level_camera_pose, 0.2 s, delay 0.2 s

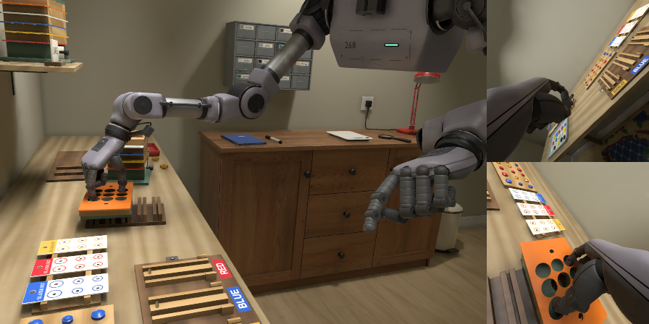R -317 334 890, 9 100 5, -64 9 -76, 41, tips 15 7 125, 24 84 126, 5 44 74, -11 40 66, -27 38 59. L 231 211 458, -17 85 -49, 88 36 32, 0, tips 32 -78 94, 26 -110 121, 5 -40 64, -11 -38 59, -27 -36 54. Base. Camera 396, 1 26 97, 100 -5 0
R421583472509600505436509424041t500500500i500500500m500500500r500500500l500500500 L558553364483585451588536532000t500500500i500500500m500500500r500500500l500500500 B500500500

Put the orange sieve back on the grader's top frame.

R421585473509600505436509424035t500505500i499493499m500500499l500500499 Li500501500m500500501
